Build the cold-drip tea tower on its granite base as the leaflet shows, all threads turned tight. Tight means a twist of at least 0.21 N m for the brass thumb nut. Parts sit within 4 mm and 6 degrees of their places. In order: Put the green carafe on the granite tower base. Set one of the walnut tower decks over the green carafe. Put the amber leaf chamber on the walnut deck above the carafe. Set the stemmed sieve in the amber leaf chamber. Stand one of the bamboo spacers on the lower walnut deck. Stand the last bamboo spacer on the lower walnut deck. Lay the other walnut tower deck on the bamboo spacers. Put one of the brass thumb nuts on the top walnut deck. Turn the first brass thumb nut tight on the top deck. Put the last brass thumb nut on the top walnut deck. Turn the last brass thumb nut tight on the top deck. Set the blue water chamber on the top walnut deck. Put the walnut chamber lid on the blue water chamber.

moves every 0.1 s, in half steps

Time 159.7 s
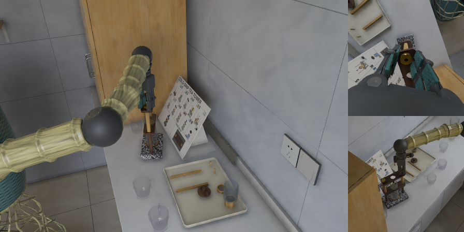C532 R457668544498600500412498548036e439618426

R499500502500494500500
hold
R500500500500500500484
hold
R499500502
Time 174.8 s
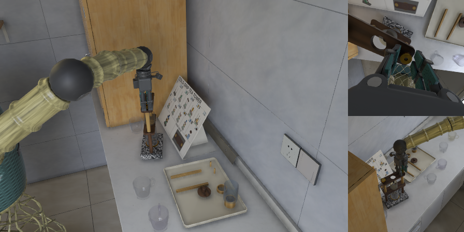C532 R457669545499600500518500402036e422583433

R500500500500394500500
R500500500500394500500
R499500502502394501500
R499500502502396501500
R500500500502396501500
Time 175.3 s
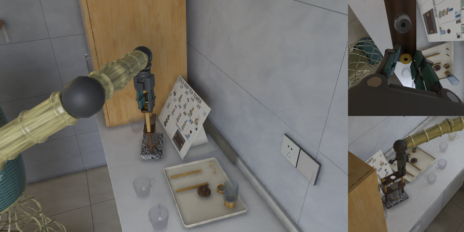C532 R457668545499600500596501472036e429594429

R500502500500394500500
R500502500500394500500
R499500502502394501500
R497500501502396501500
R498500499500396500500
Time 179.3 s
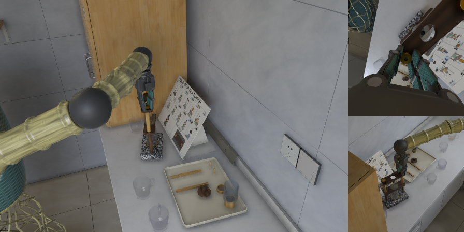C532 R457669545499600501593501536024e433602427

R500500500496606500500
R500500500498590499500
R500500500498562499500
R500500500498542499500
R500500500498534499500
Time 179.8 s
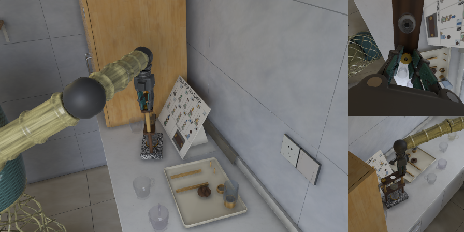C532 R457669545498600500596502472024e429595429

R500500500498534499500
R500500500498534499500
R500500500498550499500
R500500500498580499500
R500500500498598499500
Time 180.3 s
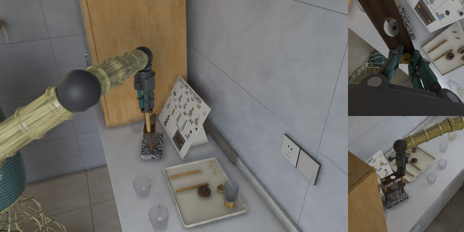C532 R457669545498600501566502425024e427590430

R500500500496604499500
R500500500496606499500
R500500500496606499500
R500500500496590499500
R500500500496560499500
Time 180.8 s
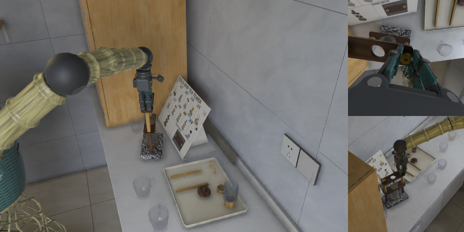C532 R457669545498600501482500402024e419579435

R500500500498542499500
R500500500497534501500
R500500500497534501500
R500500500498534499500
R500500500498550499500
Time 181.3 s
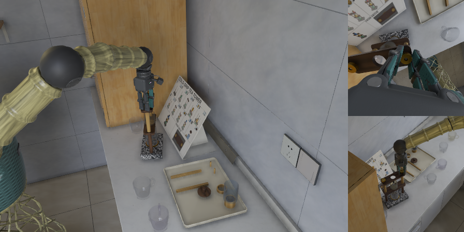C532 R457669545498600500453500412024e416575438

R500500500498580499500
R500500500498600499500
R500500500496604500500
R500500500496604500500
R500500500496606500500
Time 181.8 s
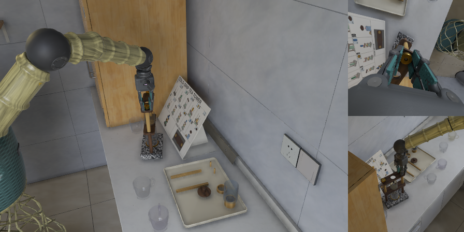C532 R457669545498600501400498491024e406565446

R500500500496582499500
R500500500498540499500
R500500500498510499512
hold
hold
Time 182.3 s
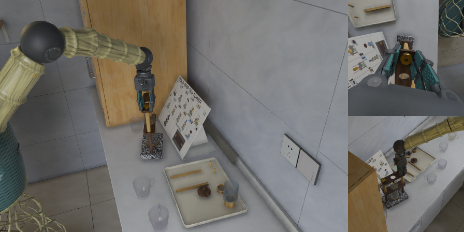C532 R457669545498600500402499519036e401561451

hold
hold
hold
R500500500502456501500
R499500502502412501500
R501500498502398501500
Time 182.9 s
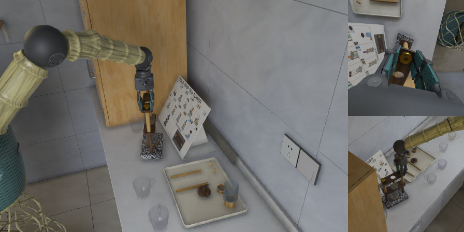C532 R457669545498600500400498496036e405565447

R501500498502396501500
R499500502502396501500
R499500502502396501500
R500500500502396501500
R500500500502396501500
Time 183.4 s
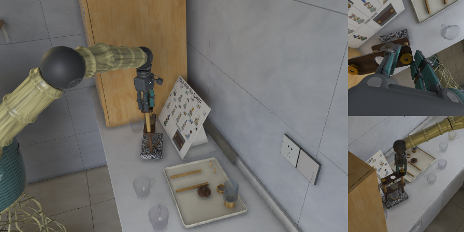C532 R457669545498600500449499414036e417577437

R500500500500398500500
R499500502500398500500
R499500502502396501500
R498502499502396501500
R499502497502398501500
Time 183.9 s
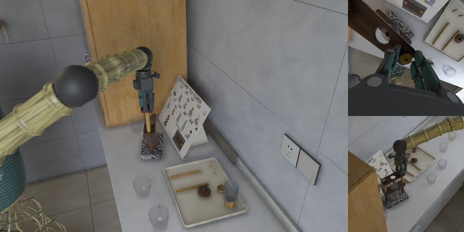C532 R457669545499600499544500410036e426588431

R500500500502396501500
R499500502502396501500
R500500500500398500500
R500500500500398500500
R499500502502396501500
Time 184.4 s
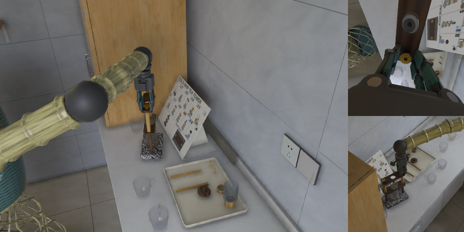C532 R457669544499600500599501487036e431598428

R499500502502396501500
R500500500502396501500
R498500499500396500500
R497500501500396500500
R499500502500396500500
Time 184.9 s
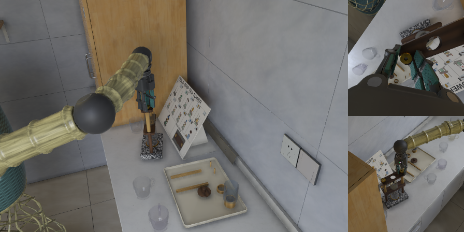C532 R457669545499600500565500576036e435607427

R500500500502396501500
R500502500502396501500
R500500500500404500500
R499500502500440500500
hold
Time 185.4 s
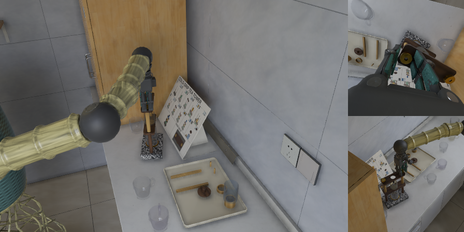C532 R457669545499600500477499597036e438614426

R498498499500498500500
hold
R500500500500500500477
hold
hold
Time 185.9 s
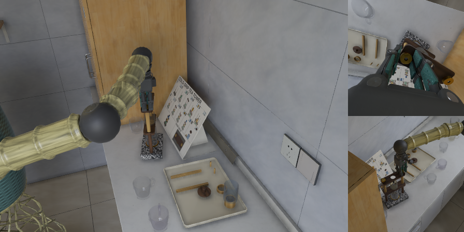C532 R457669545499600500475499597032e438614426

hold
R500498500500508500500
R500498500500546500500
R500498500498584499500
R500498500498602499500
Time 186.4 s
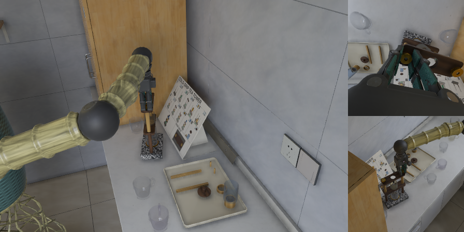C532 R457669545499600501508499600024e437611426

R499498502498606499500
R499498502497606501500
R499498502497606501500
R499498502497606501500
R499498502497606501500
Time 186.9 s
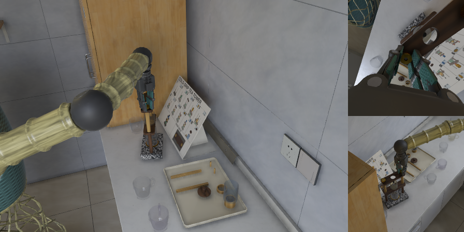C532 R457669545499600501589500546024e433602427

R499498502497606501500
R499498502497606501500
R499498502497606501500
R499498502497606501500
R499498502498606499500
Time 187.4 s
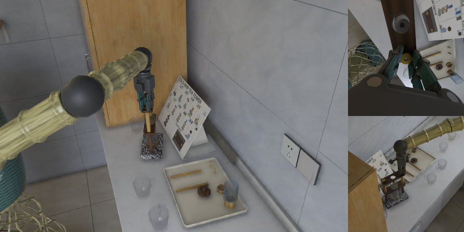C532 R457669545499600500586501449024e428592429

R499498502498606499500
R499498502498604499500
R501498503498606499500
R501498503498606499500
R501498503498602499500
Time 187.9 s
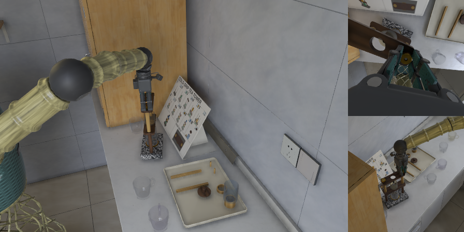C532 R457669545499600501503501400024e421581434

R501498503498584499500
R499498502498562499500
R500498500498546499500
R500498500497538501500
R499498502497532501500
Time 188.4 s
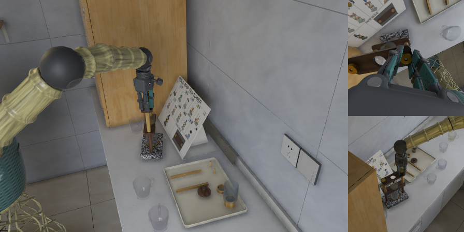C532 R457669545499600501448500415024e416575437

R499498502498528499500
R499498502498526499500
R500498500498522499500
R500498500498516499500
R500498500497510501500
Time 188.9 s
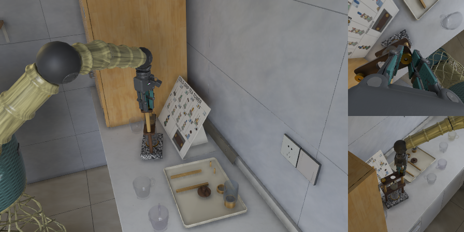C532 R457669545499600501431500428024e414572439

R500498500497508501500
R500498500498510499500
R500498500500510500500
R500498500500508500500
R500498500500510500500
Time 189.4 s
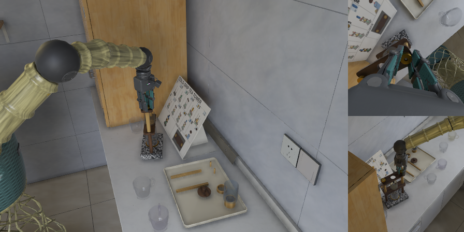C532 R457669545499600500427499432024e413572440

R500498500500510500500
R500498500500510500500
R500498500500510500500
R500500500500498500500
R500500500500494500500
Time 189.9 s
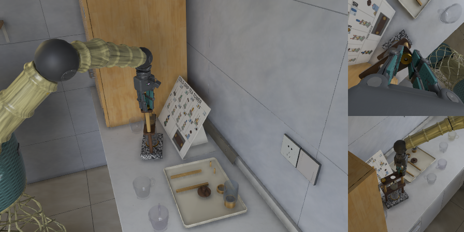C532 R457669545499600501423499436024e412571440

hold
hold
hold
R500500500500498500514
hold
hold
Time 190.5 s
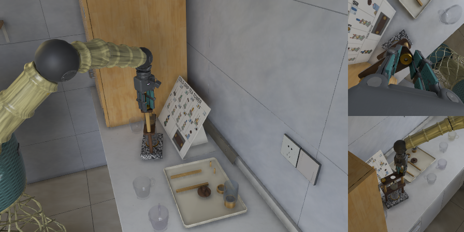C532 R457669545499600501424499435038e413571440

hold
hold
hold
R500484500
R503468497500498500500
R515456482499494497500
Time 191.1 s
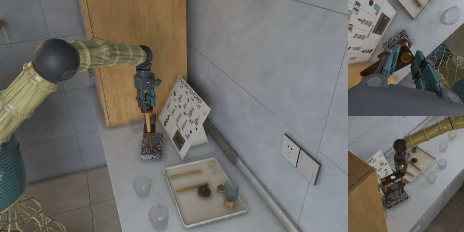C532 R457667545499600501425499434038e412570439

R533458465498488495505
R551488447498482493500
R564524435497478492509
R570542429497476492500
R570544429497474490503
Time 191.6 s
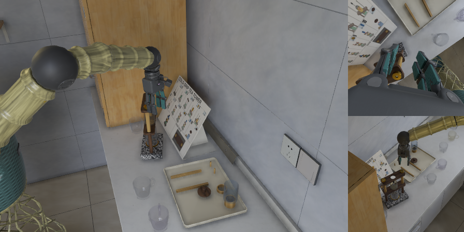C532 R472666530505600499438502422047e415573429

R566542429495476490500
R566542429495476490504
R568542430497476490500
R567542432497476490503
R568542430497476490500
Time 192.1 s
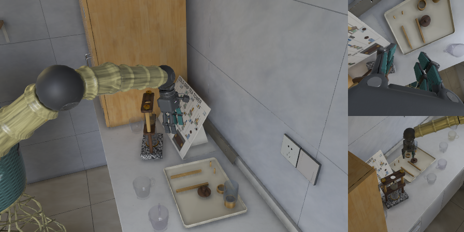C532 R488677512513599498456504410057e421581415

R567542432497476490503
R567542432495476490500
R567542432496476488504
R566540429498476489500
R566540429497476490503
